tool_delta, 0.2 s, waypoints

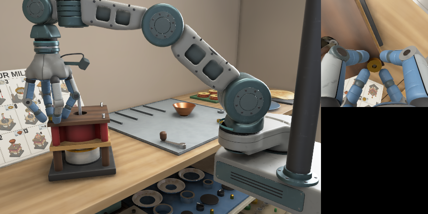R -280 214 733, 0 100 0, -83 0 -57, 34, tips 0 -27 157, 27 0 158, 0 26 158, -26 0 158. Base. Camera 397, 0 26 97, 100 0 0

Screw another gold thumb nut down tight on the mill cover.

R500500499500500440501t500500501i500500500m500500500r501500500 B500500500
